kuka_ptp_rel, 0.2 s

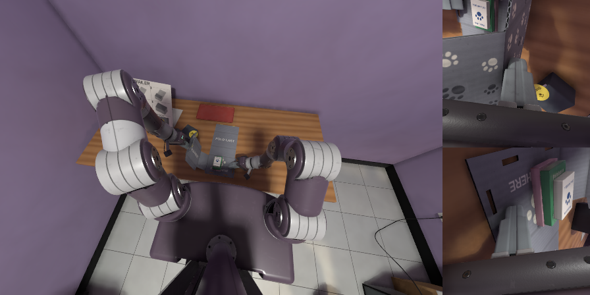R joints -3 47 83 43 89 51 -81, 347 -1 736, 2 78 -63, 1 63 78, 0. L joints 28 11 49 103 53 30 -80, 353 242 912, 14 -37 -92, 8 93 -37, 0. Torso joints 738. Base. Camera 4 9 1595, 47 7 -88, 15 -99 0

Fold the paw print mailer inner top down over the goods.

L: PTP_REL {A1 1.47, A2 5.45, A3 4.06, A4 -6.09, A5 4.30, A6 3.00, A7 -6.13}
